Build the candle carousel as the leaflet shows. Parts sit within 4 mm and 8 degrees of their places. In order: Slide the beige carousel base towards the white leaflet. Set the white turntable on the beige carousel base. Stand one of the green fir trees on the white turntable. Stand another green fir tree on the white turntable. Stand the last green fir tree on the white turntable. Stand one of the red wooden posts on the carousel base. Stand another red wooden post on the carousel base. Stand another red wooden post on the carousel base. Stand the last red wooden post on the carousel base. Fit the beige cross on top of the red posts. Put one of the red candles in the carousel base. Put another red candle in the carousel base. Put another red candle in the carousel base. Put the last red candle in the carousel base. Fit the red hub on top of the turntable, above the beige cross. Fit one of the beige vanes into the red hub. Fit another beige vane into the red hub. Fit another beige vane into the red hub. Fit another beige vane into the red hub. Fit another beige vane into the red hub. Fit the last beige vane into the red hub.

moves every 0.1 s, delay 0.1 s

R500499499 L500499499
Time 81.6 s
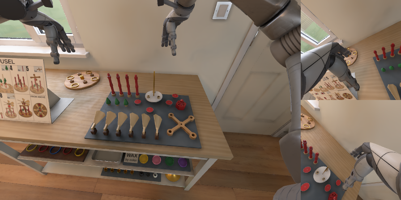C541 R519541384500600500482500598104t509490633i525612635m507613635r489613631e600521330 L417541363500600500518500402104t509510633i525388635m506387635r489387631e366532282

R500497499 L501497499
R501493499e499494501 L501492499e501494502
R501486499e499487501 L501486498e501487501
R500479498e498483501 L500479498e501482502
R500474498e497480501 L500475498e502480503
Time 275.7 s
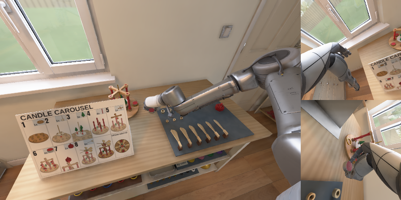C541 R499630376502589545400498507020t514525634i517575635m507549568r489547560e598542336 L366540307500600500543500410104t509510633i525388635m506387635r489387631e362510197

R446497501500486501500t500508498
R447499500500486501500t500508499
R448504500500486500500t500508499
R454509500500487500500t500508499
R463515499500489501500t500508498
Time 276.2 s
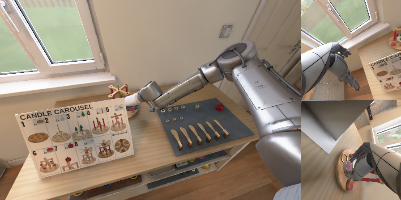C541 R468630376489589543402498480020t514525634i517575635m507549568r489547560e570539344 L366540307500600500543500410104t509510633i525388635m506387635r489387631e362510197

R476516499501493501500t500508498
R488513499501496501500t500508498
R496506499t500508499
R500502498t500508499
Rt500508499
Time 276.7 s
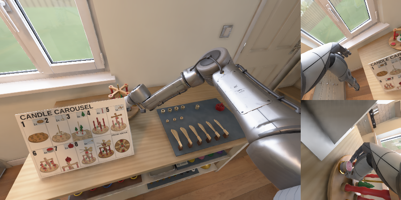C541 R456637376484589542405498468020t514526634i517575635m507549568r489547560e558545345 L367540307501600500543500410104t509510633i525388635m506387635r489387631e363510197

Rt500508498
Rt500508498
Rt500508498
Rt500508499
R502499500t500508499
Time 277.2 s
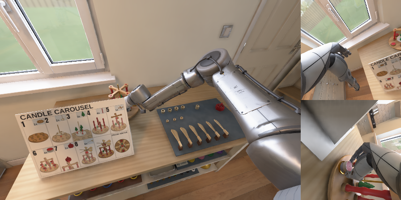C541 R456637376483589542405498468020t514526634i517575635m507549568r489547560e559546345 L367540307501600500543500410104t509510633i525388635m506387635r489387631e363510197

Rt500508499
Rt500508498
Rt500508498
Rt500508498
Rt500508499
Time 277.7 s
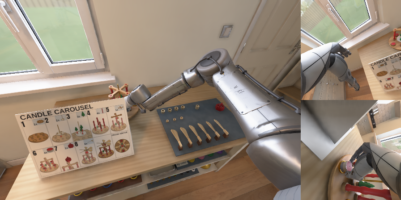C541 R456637376483589542405498468020t514526634i517575635m507549568r489547560e559546345 L367540307501600500543500410104t509510633i525388635m506387635r489387631e363510197

R502500499t500508499
R502501499500500499500t500508499
R501503499t500508498
R501504499501500499500t500508498
R501505499501500499500t500508498
R501505499t500508499
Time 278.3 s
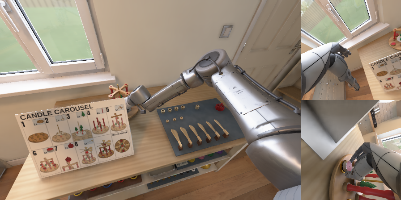C541 R456639376485589543405499468020t514526634i517575635m507549568r489547560e558546345 L367540307501600500543500410104t509510633i525388635m506387635r489387631e363510197

R501503499500500499500t500508499
R501501499t500508499
Rt500508498
Rt500508498
Rt500508498
